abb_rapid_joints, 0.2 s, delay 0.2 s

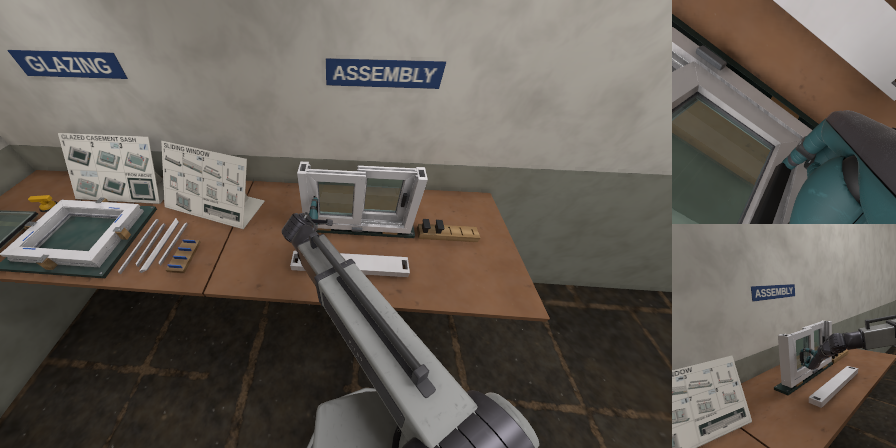R joints -35 81 97 -42 -43 -120, 713 312 192, 100 -4 -1, -1 4 -100, 33, tips 16 9 122, 15 82 123, 7 32 69, -8 29 64, -17 31 56. Torso joints 695. Base. Head 5 48. Camera 32 179 873, 67 6 -74, 9 -100 0
MoveAbsJ [-35.2,81.2,96.9,-42.5,-43.4,-119.6], vmax, fine, tool0;
g_MoveTo 33.4;
Set_thumb [15.5,8.6,122.5];
Set_index [14.5,81.8,123.0];
Set_middle [7.0,32.3,69.4];
Set_ring [-7.6,28.9,64.1];
Set_little [-17.0,31.0,56.4];
Set_torso [694.5];
Set_base [0.0,0.0,0.0];
Set_head [4.9,48.0];

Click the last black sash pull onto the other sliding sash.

MoveAbsJ [-35.4,80.8,103.5,-42.8,-42.1,-121.9], vmax, fine, tool0;
g_MoveTo 18.0;
Set_thumb [15.5,33.6,117.5];
Set_index [17.0,56.5,121.0];
Set_middle [7.0,32.4,69.5];
Set_ring [-7.7,29.1,63.2];
Set_little [-16.6,31.1,56.9];
Set_base [0.1,0.0,0.0];
